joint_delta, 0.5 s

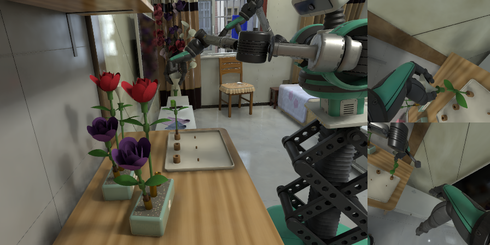R joints 81 73 -29 126 84 -105 44, 402 -280 415, 0 0 -100, 100 0 0, 96, tips 15 -12 123, 21 106 124, 4 106 125, -13 107 122, -28 104 102. L joints 104 -1 -89 59 48 -86 56, 648 -42 282, 12 31 -94, -99 -1 -13, 23, tips 16 -20 124, 24 -55 125, 6 -61 125, -10 -42 56, -22 -41 51. Torso joints 239. Base. Camera 403 986 472, 19 -92 -34, -98 -18 -4

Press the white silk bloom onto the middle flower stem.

L492476495456500508480485t500486497i499504499m500508497r500500500l500500500 B500500500
